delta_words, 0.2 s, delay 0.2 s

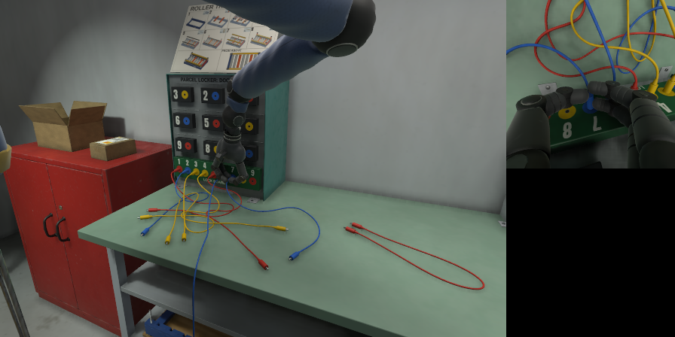R -89 386 1032, -10 96 27, -84 -23 49, 1, tips 0 -14 159, 15 4 159, -15 14 162. Base. Camera 464, 0 31 95, 100 -1 0

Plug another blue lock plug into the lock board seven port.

R away 1 tipaway 0 open 23t500491500i500518501m500509499 B500500500
